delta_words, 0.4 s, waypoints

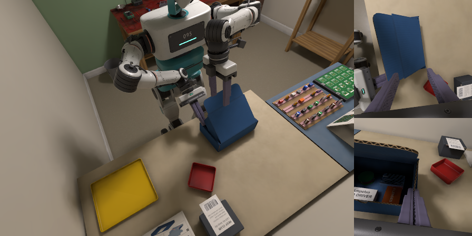R 57 732 498, 40 60 -69, -86 0 -50, 2. L 116 544 486, 9 98 -15, 49 -18 -85, 68. Base. Camera 824, -8 80 59, 99 10 0

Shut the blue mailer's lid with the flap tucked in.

R left 1 down 11 near 1 tipaway 1 tipleft 1 close 2 L left 1 down 22 near 2 ccw 1 B500500500
